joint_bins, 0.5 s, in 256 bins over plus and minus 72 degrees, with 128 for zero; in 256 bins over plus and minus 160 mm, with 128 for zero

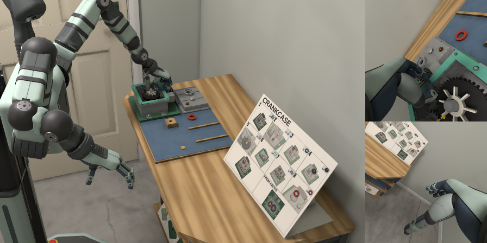R joints 165 0 -87 104 -77 -36 -18, 316 -464 405, 0 0 -100, 100 0 0, 81, tips 13 -10 103, 18 89 104, 3 90 105, -11 90 102. L joints 145 33 -23 113 -4 11 -26, 461 441 89, -3 1 -100, -96 -27 3, 4, tips 14 -26 90, 15 -47 92, 5 -38 54, -8 -36 48. Torso joints 734. Base. Camera 442 -1319 1190, 5 81 -58, 100 -6 0

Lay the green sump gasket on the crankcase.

128 128 128 128 128 128 128 255 128 128 128 128 128 128 128 128 128 128 128 128 128 128 128 128 128 128 128 14 128 131 129 128 126 129 128 128 128 128 128 128 128 128 128 128
